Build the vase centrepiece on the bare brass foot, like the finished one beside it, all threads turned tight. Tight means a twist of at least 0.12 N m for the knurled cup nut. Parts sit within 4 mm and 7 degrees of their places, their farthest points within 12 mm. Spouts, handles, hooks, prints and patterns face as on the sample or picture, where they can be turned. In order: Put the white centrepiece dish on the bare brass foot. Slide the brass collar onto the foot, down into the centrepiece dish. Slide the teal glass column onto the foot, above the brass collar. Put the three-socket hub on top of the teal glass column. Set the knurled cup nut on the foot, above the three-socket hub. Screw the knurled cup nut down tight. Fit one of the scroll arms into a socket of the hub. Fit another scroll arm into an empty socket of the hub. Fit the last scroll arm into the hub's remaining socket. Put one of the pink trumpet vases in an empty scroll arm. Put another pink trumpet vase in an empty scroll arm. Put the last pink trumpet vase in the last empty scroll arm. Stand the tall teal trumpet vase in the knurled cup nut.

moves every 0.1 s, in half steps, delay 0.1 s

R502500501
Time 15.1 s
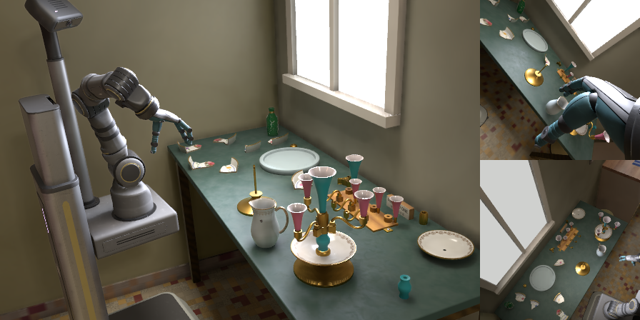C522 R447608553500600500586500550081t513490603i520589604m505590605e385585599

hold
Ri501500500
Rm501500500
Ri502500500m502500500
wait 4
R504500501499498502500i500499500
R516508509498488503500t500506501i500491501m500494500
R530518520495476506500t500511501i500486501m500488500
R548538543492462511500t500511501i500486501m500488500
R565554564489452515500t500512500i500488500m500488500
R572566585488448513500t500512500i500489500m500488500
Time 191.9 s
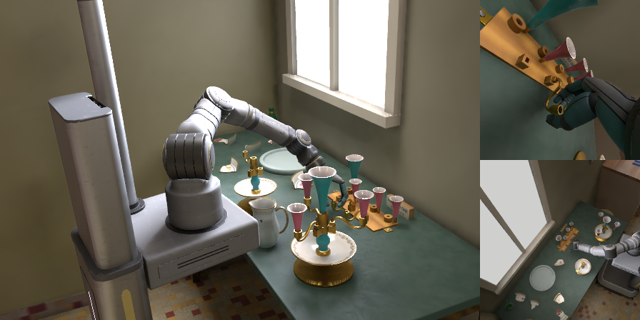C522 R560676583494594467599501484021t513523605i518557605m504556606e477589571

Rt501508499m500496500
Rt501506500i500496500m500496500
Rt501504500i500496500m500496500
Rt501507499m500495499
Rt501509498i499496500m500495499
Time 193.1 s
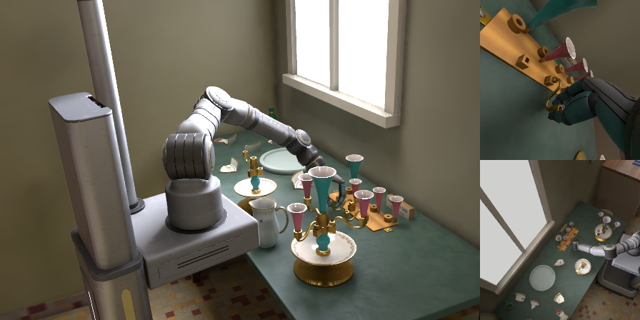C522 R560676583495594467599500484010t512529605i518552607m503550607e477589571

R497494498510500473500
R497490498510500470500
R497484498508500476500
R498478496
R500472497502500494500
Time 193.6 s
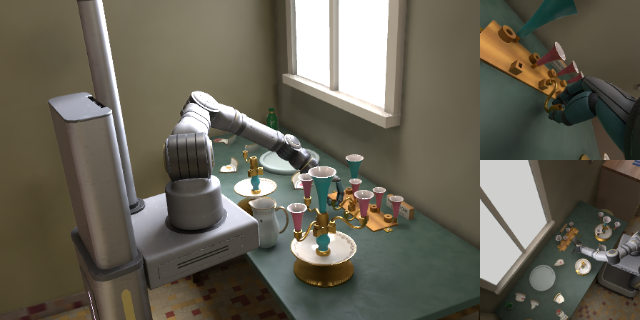C522 R560675583511596473597484484009t512529605i518552607m503550608e467592572

R501470498
R501470498
R501472498
R501480498
hold
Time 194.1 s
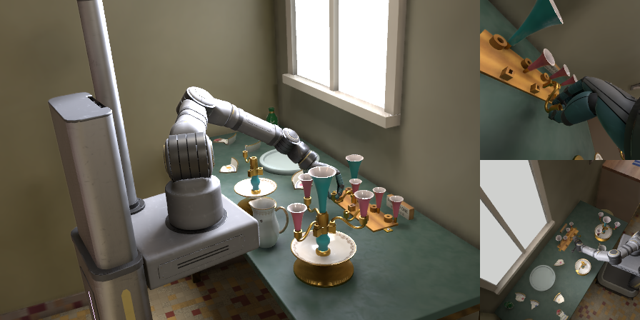C522 R560668583513595473597482484009t512530605i518553607m503550608e464589572

hold
hold
hold
Re507488498
Re519474494
Re529464491
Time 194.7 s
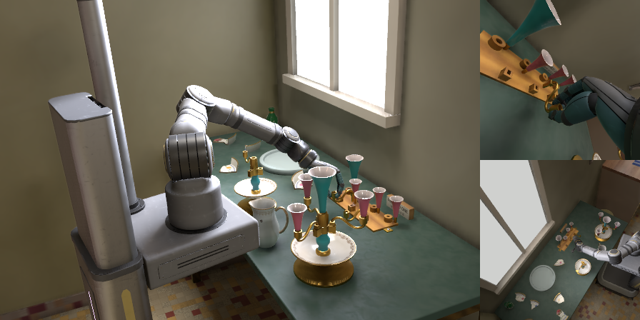C522 R560668583513595473597482484009t512530605i518553607m503550608e465587572

Re534458488
Re537462487
R496492499500498500500e525462486
R486480499502492501500e502460487
R464466499502488501500e472452484
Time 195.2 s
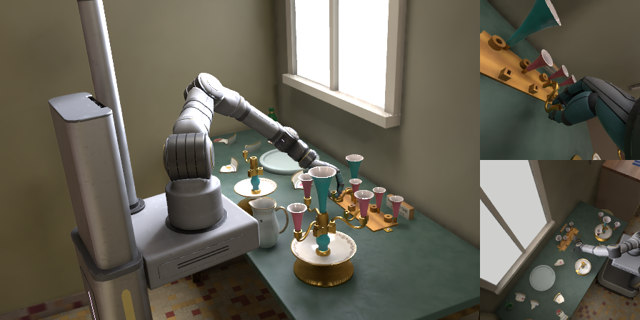C522 R559667583513595473597482484009t512530605i518553607m503550608e471579569

R438454497500484503500
R415448495500482503500
R398446490499482502500
R389450489499482502500
R385452488499482502500
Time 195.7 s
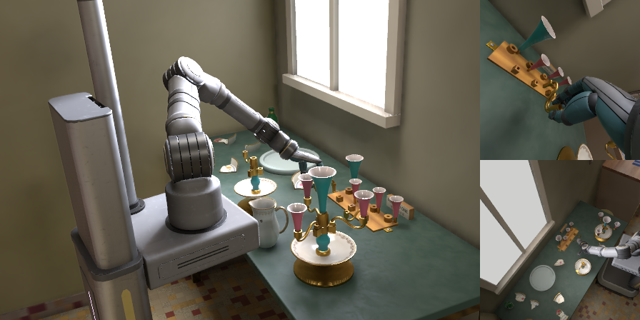C522 R543657582516596476598483497009t512530605i518553607m503550608e460567564

R384454490500482503500
R383454494500482503500
R381456500498482503500
R384456507498480503500
R385458515498480503500e481446417
